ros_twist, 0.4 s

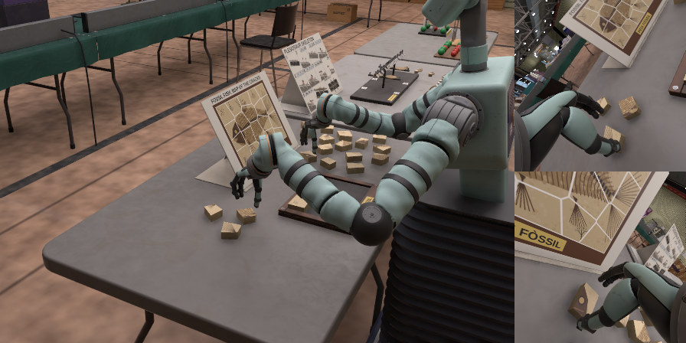R 561 -142 52, 0 0 -100, 77 -64 0, 67, tips 13 0 104, 18 79 105, 3 79 105. L 521 373 103, 1 -1 -100, -94 34 -1, 51, tips 13 -7 105, 18 -71 106, 3 -70 105. Base. Camera -55 1443 771, 41 -80 -44, -88 -47 2

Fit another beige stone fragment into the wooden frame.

right_twist: {linear: {x: 0.001, y: -0.001, z: -0.006}, angular: {x: 0.00, y: 0.00, z: 0.00}}
right_gripper: {position: 0.067}
right_thumb: {thumb_x: 0.000, thumb_y: 0.000, thumb_z: 0.000}
right_index: {index_x: 0.000, index_y: 0.000, index_z: 0.000}
right_middle: {middle_x: 0.000, middle_y: 0.000, middle_z: 0.000}
left_twist: {linear: {x: 0.000, y: -0.001, z: 0.000}, angular: {x: 0.00, y: 0.00, z: 0.00}}
left_gripper: {position: 0.052}
left_thumb: {thumb_x: 0.000, thumb_y: 0.000, thumb_z: 0.000}
left_index: {index_x: 0.000, index_y: 0.000, index_z: 0.000}
left_middle: {middle_x: 0.000, middle_y: 0.000, middle_z: 0.000}
cmd_vel: {linear: {x: 0.000, y: 0.000}, angular: {z: 0.000}}
